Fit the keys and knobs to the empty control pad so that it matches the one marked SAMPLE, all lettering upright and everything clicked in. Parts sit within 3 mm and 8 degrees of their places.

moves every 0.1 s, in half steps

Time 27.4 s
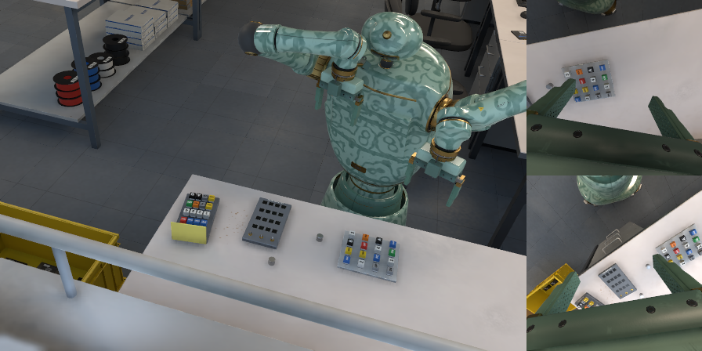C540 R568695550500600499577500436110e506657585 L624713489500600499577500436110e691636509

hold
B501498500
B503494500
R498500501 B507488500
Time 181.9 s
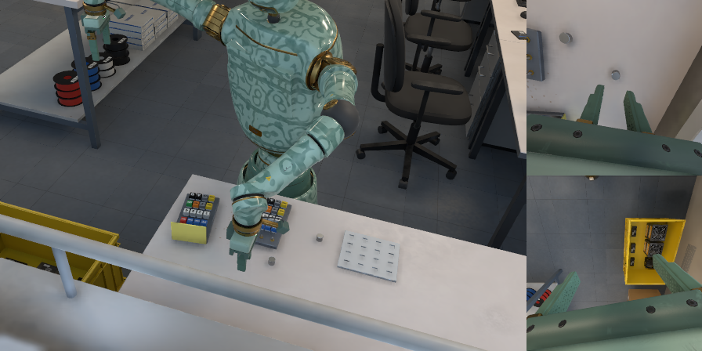C540 R384693624499600499494499400110e411661688 L508745450500600500473500404031e558661494

R500512500e496514497 L502512499e498510497
R499530498e493538495 L502530499501500497500e498526492
R499546498502500499500e488558495 L500548500e500538488
R499552498e488568495 L500554500e504540486
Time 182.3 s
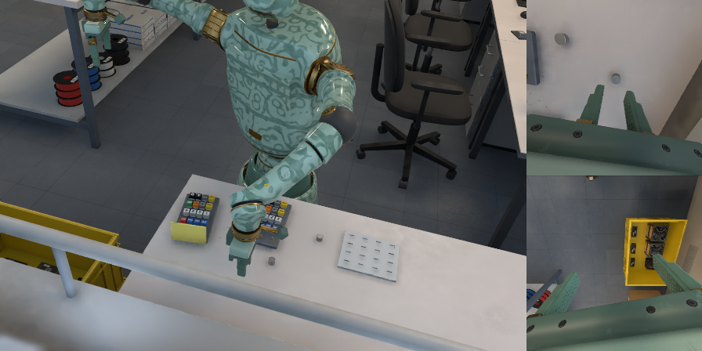C540 R384699623499600500494500400110e409668687 L508751450501600500473501404031e557666492

R500548500e489566497 L502548499e507536487
R502540503e489562497 L503538501e507532487
R504526503e492554498 L501524502e509524491
R504508503498500501500e495530498 L501506502498500501500e507508496
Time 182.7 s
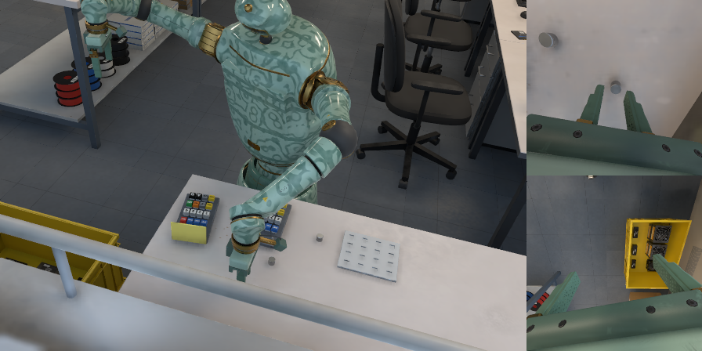C540 R384708624499600500494500400110e407681687 L508760450501600500473500404031e559673490

Le504498500
hold
hold
hold
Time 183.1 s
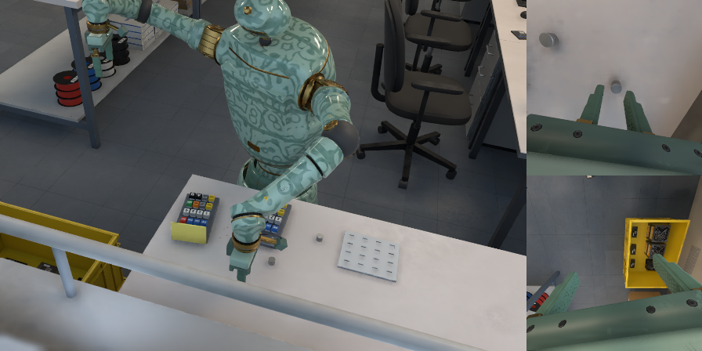C540 R384708624499600499494499400110e407683687 L508760450501600499473499404031e559673490

L495520498
L491536496
L493540495
L496532497501500502500
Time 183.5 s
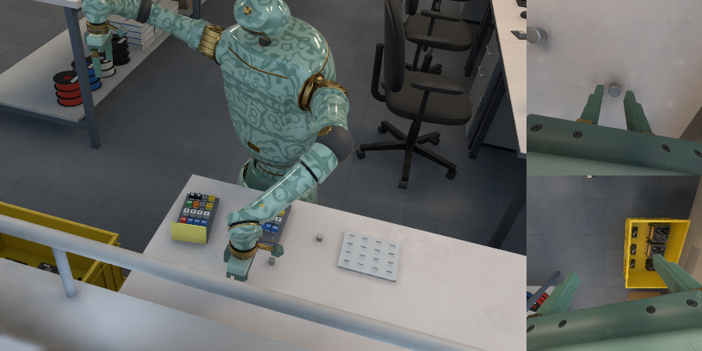C540 R384708624499600499494499400110e407683687 L506766449501600499473500404031e556677489

L501520502
L501512502
hold
hold
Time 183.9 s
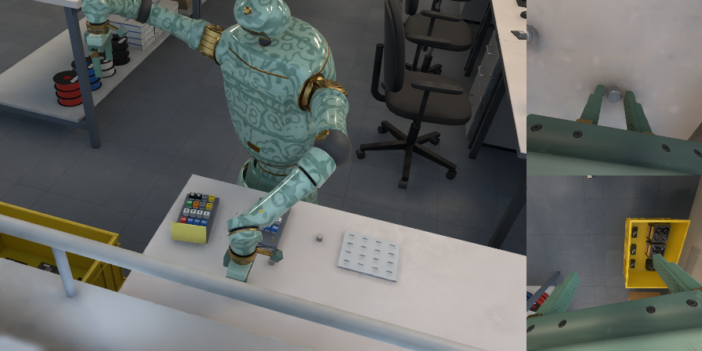C540 R384708624499600499494499400110e407683687 L506769449500600500473500404031e556679489

R501500502
L502498499500500500469
hold
hold
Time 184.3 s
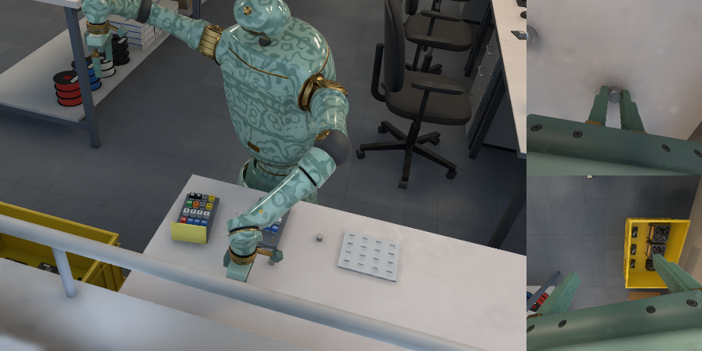C540 R384708624499600499494499400110e407683687 L506769449500600500473500404018e556679489

L501500502
hold
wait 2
L500488500
L500476500
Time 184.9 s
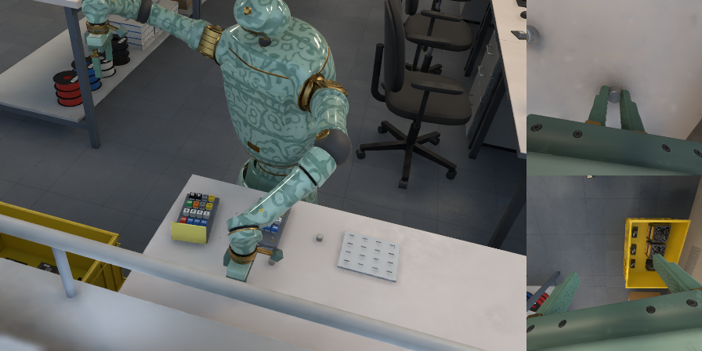C540 R384708624499600499494499400110e407683687 L506768449500600500473500404018e556678489

L501464502
L503458505
L505462529
L509472557
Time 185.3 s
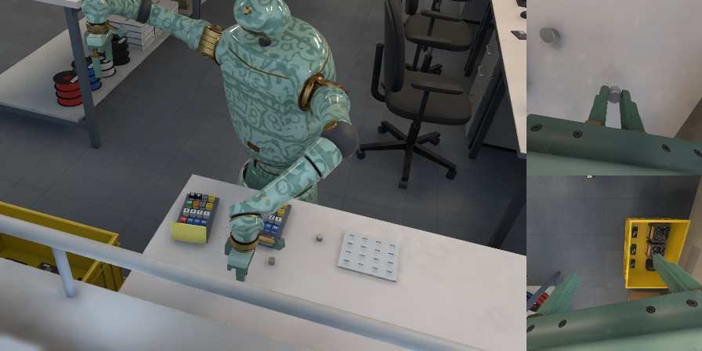C540 R384708624499600499494499400110e407683687 L507760453500600499473499404018e559673490

L512476583
L514478602
L514484611501500497500
L514492611
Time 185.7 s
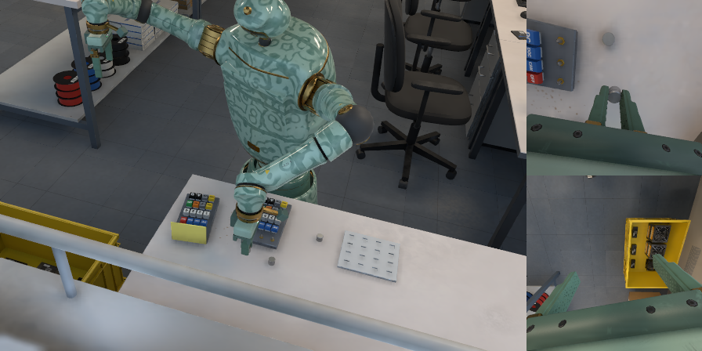C540 R384708624499600499494499400110e407683687 L508756474500600498473498404018e567663493

L513502605
L513508596
L510510575e505496502
L508508551e509512495
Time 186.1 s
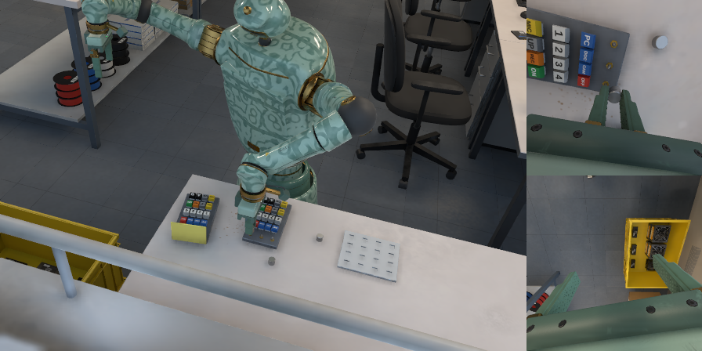C540 R384708624499600499494499400110e407683687 L510757492500600498472498404018e568659495

L505506525e504512495
Le499506498
hold
hold
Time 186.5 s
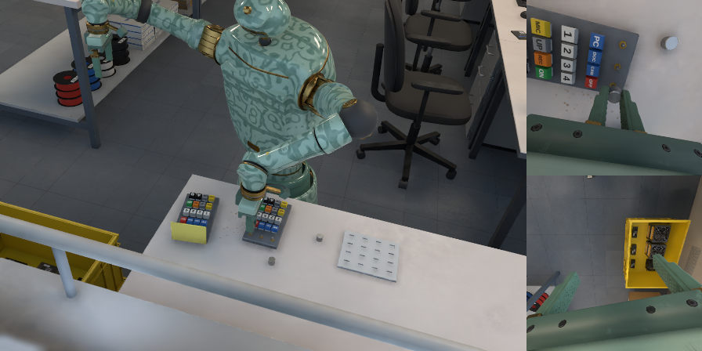C540 R384708624499600499494499400110e407682687 L510758494500600499473499404018e569660494

L499508503
L498516505
L497518504
L498514501
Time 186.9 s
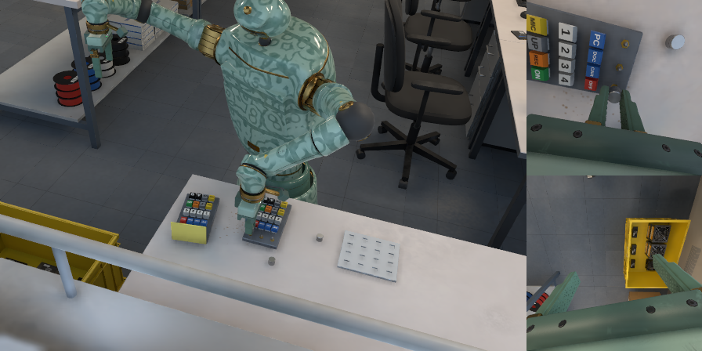C540 R384708624499600499494499400110e407682687 L510761494500600499473499404018e567661493

L500512500
L501512502
L501512502
L503512501
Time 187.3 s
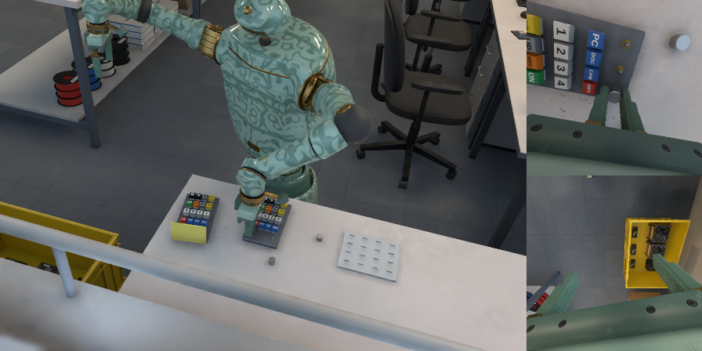C540 R384708624499600499494499400110e407682687 L510764495500600499473499404018e566663493

L503512501
L504516500
L504518500
hold
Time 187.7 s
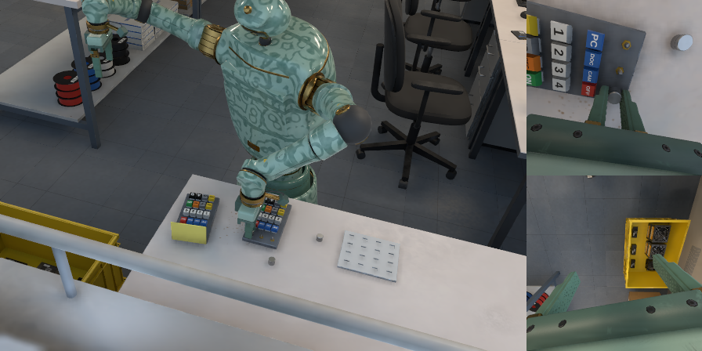C540 R384708624499600499494499400110e407682687 L510765494500600498472498404018e566664492

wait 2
L503506501
L500500500502500499510
L500500500500500500509
L498496501
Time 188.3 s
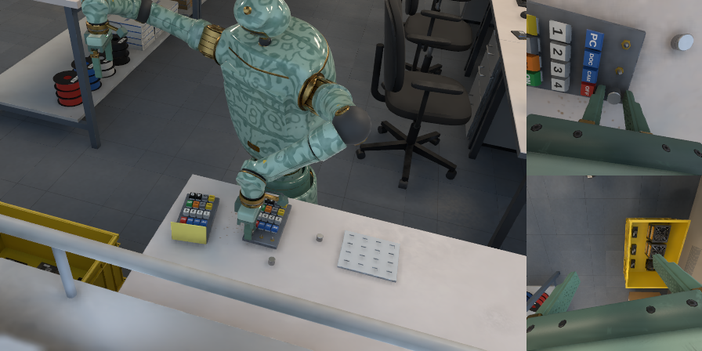C540 R384708624499600499494499400110e407683687 L510765494500600499472499404027e565664492

L501490502
L501482502
L500472500
L504466495502500499504
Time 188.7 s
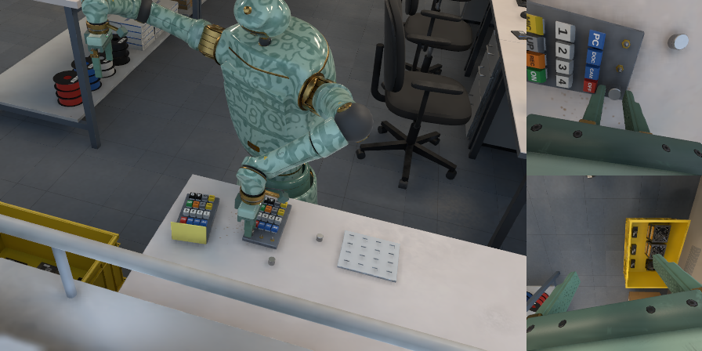C540 R384708624499600499494499400110e407682687 L510762494500600498472498404027e567662493

L518472474
L532484447
L549498420e563532497
L556510404e564542496
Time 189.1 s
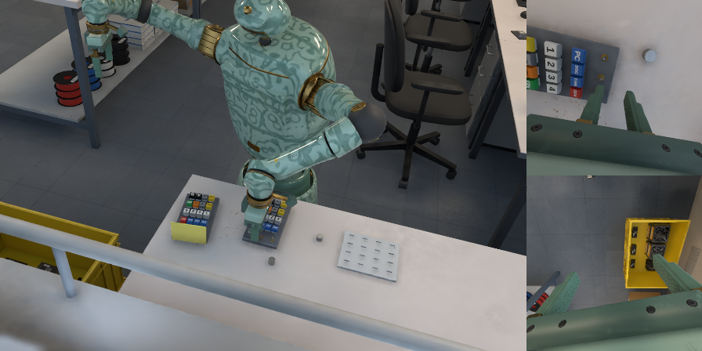C540 R384708624499600499494499400110e407683687 L516758484500600499473499404031e576663494

L550518417e542534497
L534518442498500501500e520520498
L518512471e509508500
Le504504500
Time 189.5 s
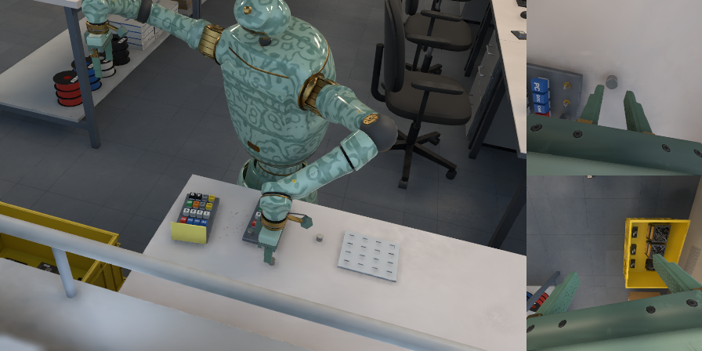C540 R384708624499600499494499400110e407682687 L525762471500600500473500404031e583669493

hold
hold
L500498500
hold
L504504503
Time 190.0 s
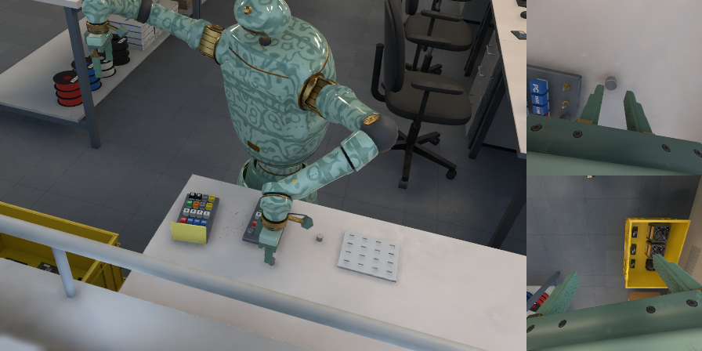C540 R384708624499600499494499400110e407682687 L525761471500600499473499404031e583669493

L508516507500498500500
L509526509
L506528506
L502524503
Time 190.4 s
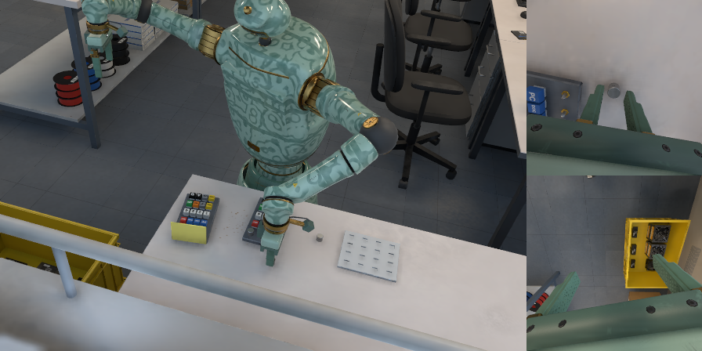C540 R384708624499600499494499400110e407682687 L526766472500600499474499404031e583671493

L500516500
L500508500
hold
hold
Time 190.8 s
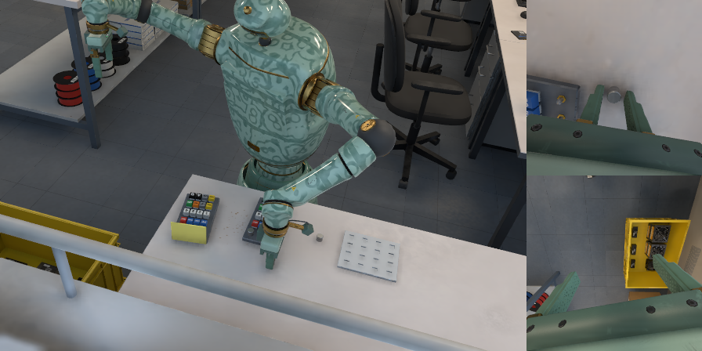C540 R384708624499600499494499400110e407682687 L526769472500600499474499404031e582672492

L501498502500500500469
hold
hold
hold
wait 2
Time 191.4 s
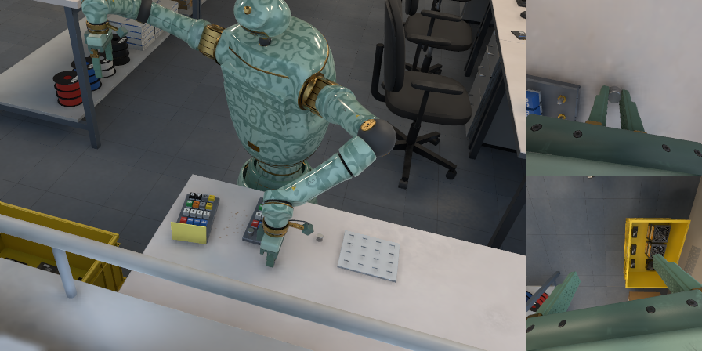C540 R384708624499600499494499400110e407682687 L526769472500600499474499404017e582672492

L500488500
L500476500
L501464502
L499456507
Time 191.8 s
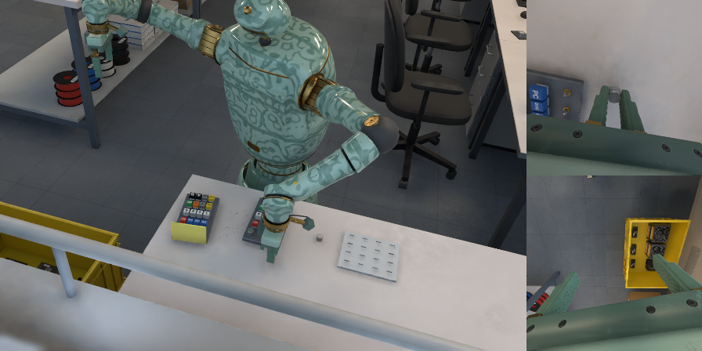C540 R384708624499600499494499400110e407682687 L526763472500600499474499404017e583670493

L486456545
L471462583
L466480595e472470504
L471498583e465482499
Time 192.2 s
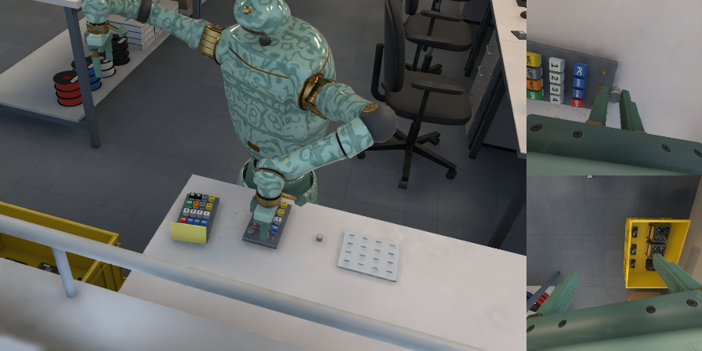C540 R384708624499600499494499400110e407683687 L520757488500600498473498404017e581663495

L484506550e476494498
hold
hold
hold
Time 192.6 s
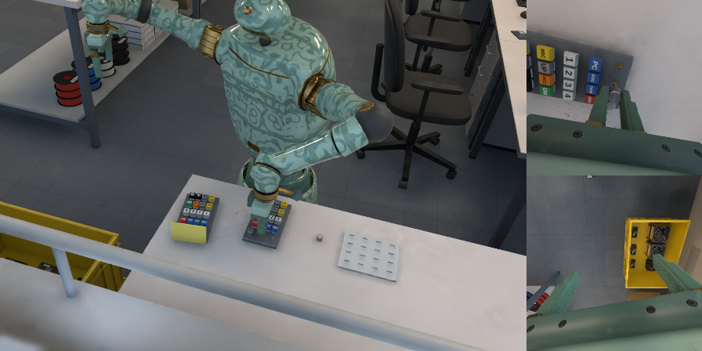C540 R384708624499600499494499400110e407683687 L518757492500600499473499404017e579662495

L498508501
L498518501
L500518500
L500514500
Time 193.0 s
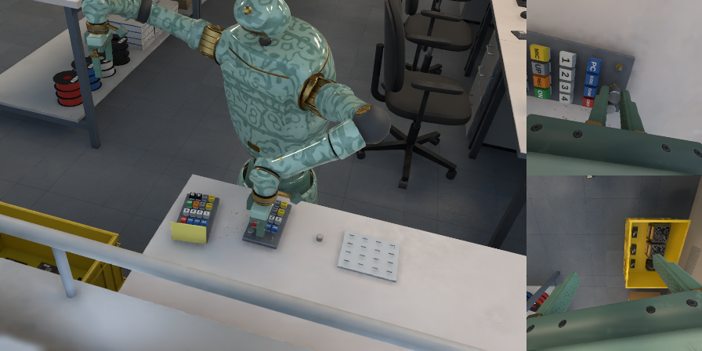C540 R384708624499600499494499400110e407683687 L518760492500600499473499404017e577663494

L500512500
L500514500
L502512499
L503512501
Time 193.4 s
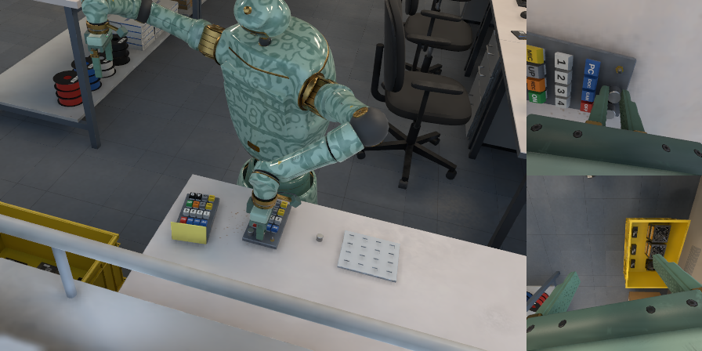C540 R384708624499600499494499400110e407683687 L518764492500600499473499404017e576665493

L503514501
L503514501
L504516500
hold
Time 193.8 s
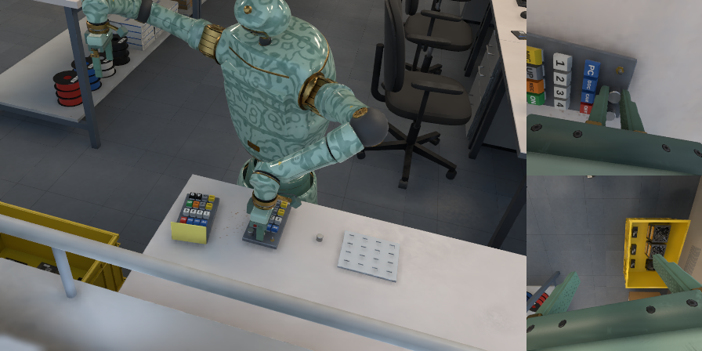C540 R384708624499600499494499400110e407682687 L518764492499600499473498404017e576665493

hold
L501506502
L500500500501500497510
hold
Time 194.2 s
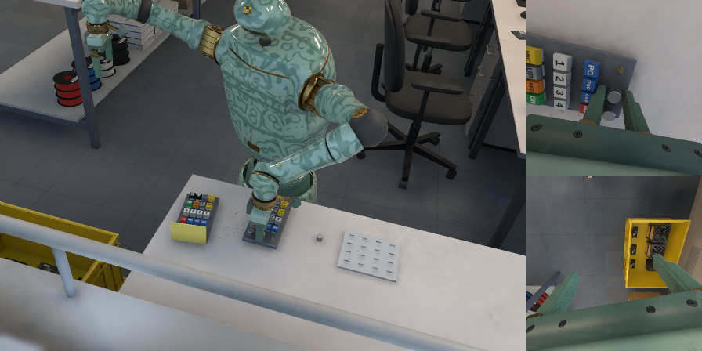C540 R384708624499600499494499400110e407683687 L518764492500600499473499404027e575665493

hold
hold
L501496502
L500490500
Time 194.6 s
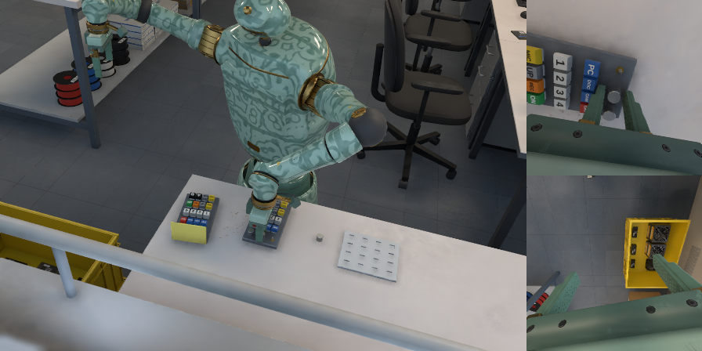C540 R384708624499600499494499400110e407683687 L518764492501600499473499404027e575665493

L500482500
L501474502
L505468502500500500503
L529472502
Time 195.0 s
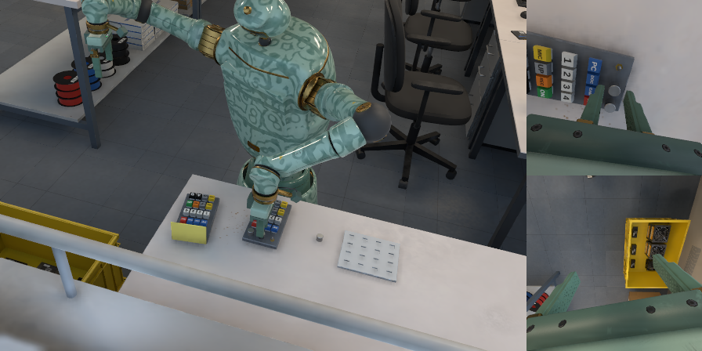C540 R384708624499600499494499400110e407683687 L519758492500600499473499404030e577662494

L558480506e580512517
L588484510
L603488511
L588496510
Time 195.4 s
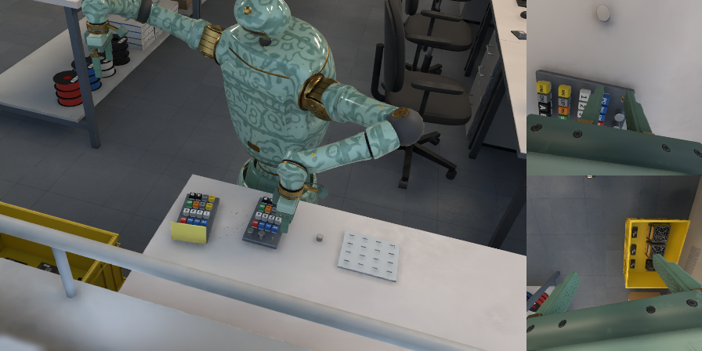C540 R384708624499600499494499400110e407683687 L538755494499600499473499404030e600669501

L568504510
L558508509501502497500e552516535
L561508507501500497500e528458537
L580514508e522424547
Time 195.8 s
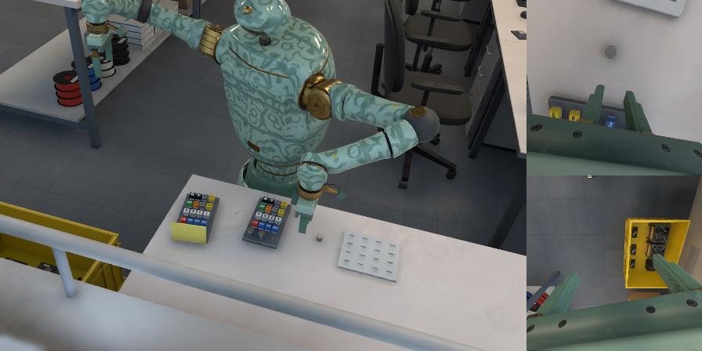C540 R384708624499600499494499400110e407682687 L550757496500600499472499404030e613672509

L588522510500498500500
L574520509500498500500
L551514506
L527508503
